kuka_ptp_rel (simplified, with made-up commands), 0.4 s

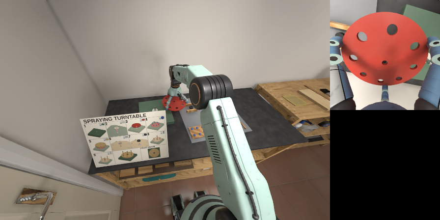R joints -4 47 59 -1 65 -71, 636 46 111, 1 -1 -100, 24 97 -1, 142, tips 0 -96 138, 83 48 137, -82 48 138. Torso joints 274. Base. Camera 51 199 692, 66 -10 -74, -14 -99 0

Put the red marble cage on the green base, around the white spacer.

PTP_REL {A1 -8.32, A2 2.22, A3 -4.18, A4 -1.31, A5 2.13, A6 7.49}
